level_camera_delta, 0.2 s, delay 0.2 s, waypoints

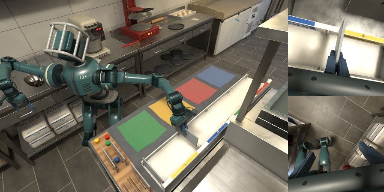R -858 692 745, 0 100 0, -98 0 18, 110. L 159 727 520, 26 91 -33, -77 -1 -63, 5. Base. Camera 876, -6 65 75, 100 9 0

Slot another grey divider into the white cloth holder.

R500500500 L538529524500500500495 B500500500
